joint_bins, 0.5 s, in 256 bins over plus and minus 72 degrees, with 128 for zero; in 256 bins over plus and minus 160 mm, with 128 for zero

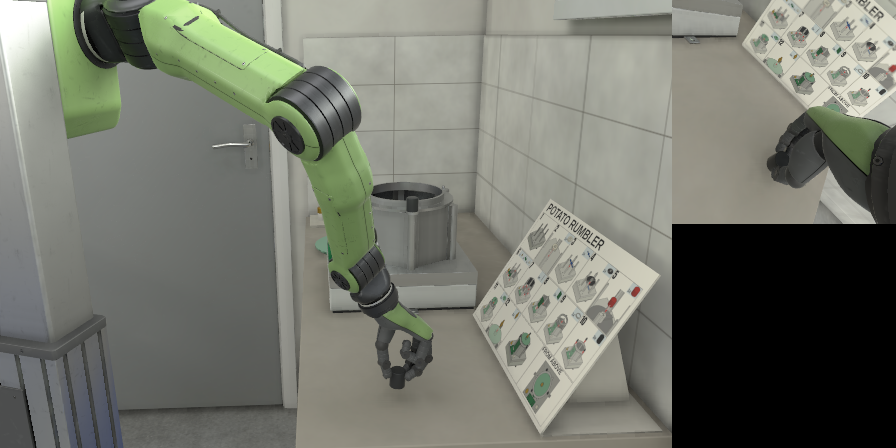R joints -58 62 93 -32 112, 147 -539 816, -7 10 -99, 54 -83 -13, 19, tips 16 26 124, 24 61 125, 6 60 125, -10 42 57. Torso joints 835. Base. Camera -751 -714 1360, 91 29 -30, 30 -96 -2

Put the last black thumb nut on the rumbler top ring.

123 134 132 124 139 12 128 131 127 128 127 128 128 126 127 128 129 127 128 128 128 128
